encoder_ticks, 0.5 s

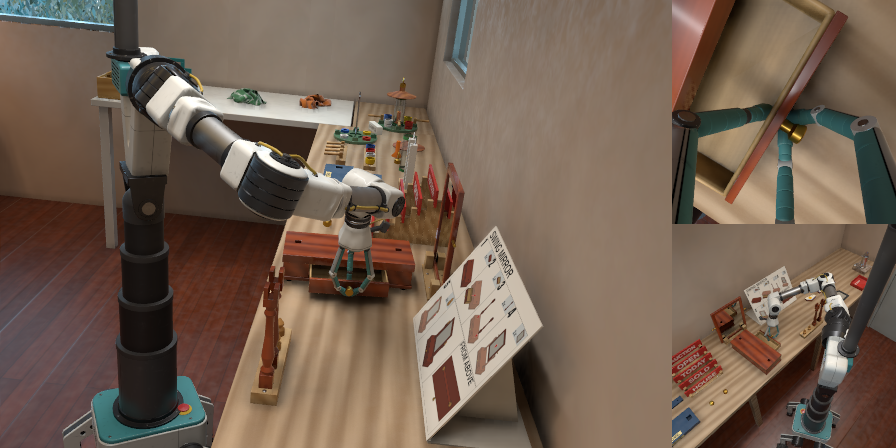R joints 51 77 -70 105 -97 66 -39, 429 -339 33, 8 16 -98, -41 -89 -18, 7, tips 0 -18 199, 5 4 198, -4 4 198. Torso joints 456. Base. Camera -259 -1526 784, 43 81 -39, 90 -43 9
2624,2924,1252,3240,942,2797,1601,7,0,-18,199,5,4,198,-4,4,198,456,0,0,2048

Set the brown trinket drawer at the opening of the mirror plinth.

2622,2923,1252,3241,944,2791,1606,1,0,-4,194,1,-4,195,0,-4,195,456,0,0,2048
